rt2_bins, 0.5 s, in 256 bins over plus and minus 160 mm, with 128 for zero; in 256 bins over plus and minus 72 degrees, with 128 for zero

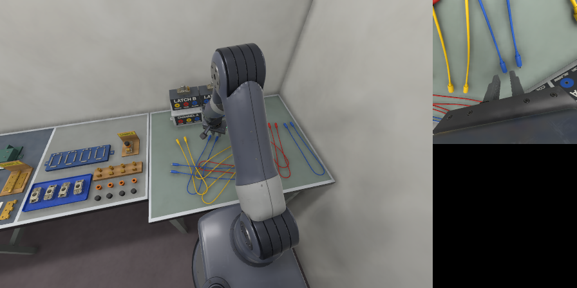R 559 23 50, 23 -13 -96, 50 87 0, 24. Base. Camera 12 139 753, 56 -12 -82, -20 -98 0

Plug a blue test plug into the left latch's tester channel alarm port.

0 128 127 115 128 128 126 200 128 128 128
